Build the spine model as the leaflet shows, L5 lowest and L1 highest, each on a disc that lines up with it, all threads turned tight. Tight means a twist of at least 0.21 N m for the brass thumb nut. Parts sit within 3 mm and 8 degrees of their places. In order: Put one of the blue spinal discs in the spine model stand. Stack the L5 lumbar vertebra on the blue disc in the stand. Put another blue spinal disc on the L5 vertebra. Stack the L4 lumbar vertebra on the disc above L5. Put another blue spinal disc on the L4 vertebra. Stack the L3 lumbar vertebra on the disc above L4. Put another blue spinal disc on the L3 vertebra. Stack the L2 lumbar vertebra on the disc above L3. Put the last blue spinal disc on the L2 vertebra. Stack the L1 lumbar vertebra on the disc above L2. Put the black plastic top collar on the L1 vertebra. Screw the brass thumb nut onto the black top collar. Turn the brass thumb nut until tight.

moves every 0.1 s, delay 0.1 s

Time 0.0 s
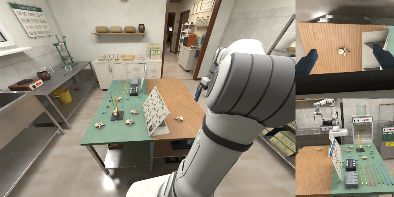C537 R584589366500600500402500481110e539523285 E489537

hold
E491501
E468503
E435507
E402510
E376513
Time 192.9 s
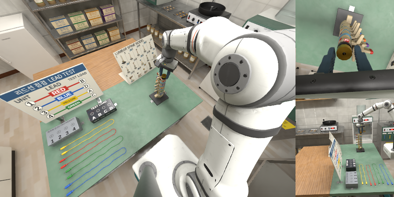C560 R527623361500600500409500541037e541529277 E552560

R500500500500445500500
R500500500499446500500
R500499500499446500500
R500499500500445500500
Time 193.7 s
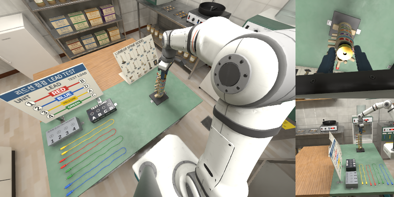C560 R527623361500600499454500411037e541529277 E552560

R500500500500445500500
R500500500500445500500
R500500500500446500500
R500499499500446500500
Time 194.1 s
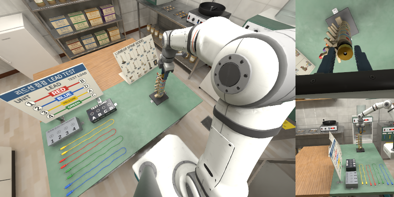C560 R527623361500600500542500409037e541529277 E552560

R500499500500449500500
R500500500500467500500
hold
hold
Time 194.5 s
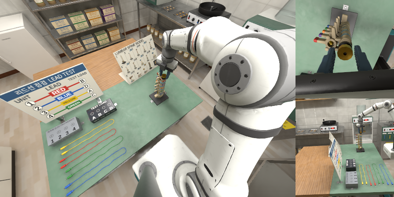C560 R527623361500600500580500440037e541529277 E552560

R500500500500500500463
hold
hold
hold
hold
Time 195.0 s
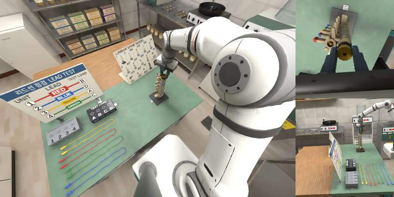C560 R527623361500600500580500440029e541529277 E552560

hold
R500499500500504500500
R500499500500523500500
R500499500500543500500
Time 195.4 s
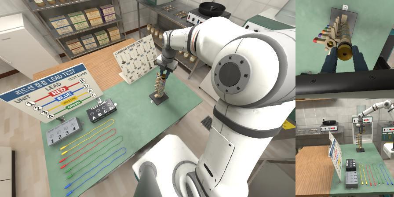C560 R527623361500600499576500435028e541529277 E552560

R500499500500552500500
R499499500500554500500
R499499500500555500500
R499499500500555500500
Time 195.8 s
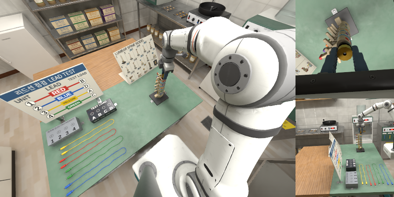C560 R527623361500600499510499401028e541529277 E552560

R499499500501555499500
R499499500501554499500
R499499500501554500500
R499499500501555500500
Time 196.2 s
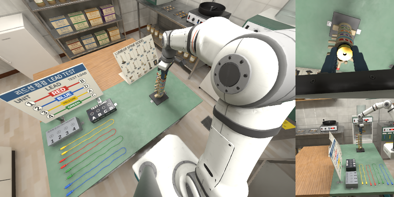C560 R527623361500600499428500431028e541529277 E552560

R500499501501555500500
R500499501501555500500
R500499501501555500500
R500499501501554499500
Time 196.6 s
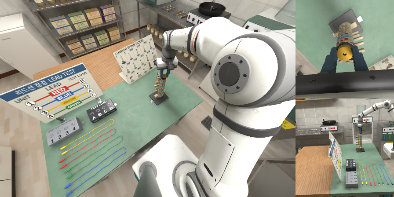C560 R527623361500600499400500504028e541529278 E552560

R500499501501554499500
R500499501501555499500
R500499501501555499500
R500499500501555499500
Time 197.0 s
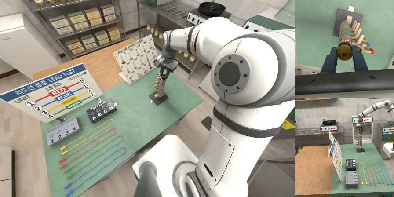C560 R527623361500600499427500568028e541529278 E552560

R500499500500555499500
R500499500500554500500
R500499500500554500500
R500499500500555500500
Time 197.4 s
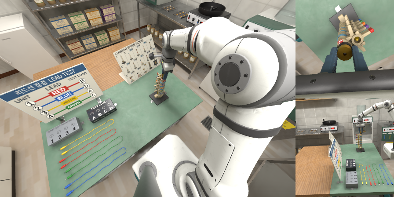C560 R527623361500600499498501600028e541529277 E552560

R500499500500555499500
R500499500500555499500
R500499500501555500500
R500499500501551500500
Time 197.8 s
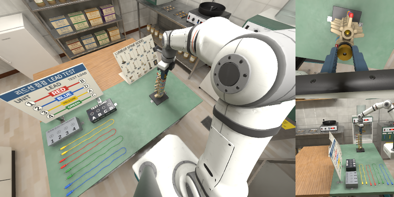C560 R527623361500600499578501563028e541529277 E552560

R500499500501532499500
R500499500500512499500
hold
hold
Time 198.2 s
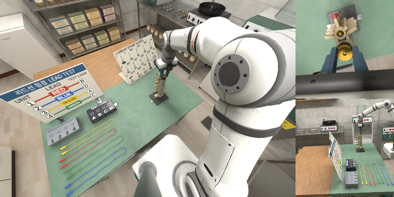C560 R527623361500600499592500538028e541529278 E552560

R500499500500500500510
R500499500500500500509
hold
hold
R500500500500496500500
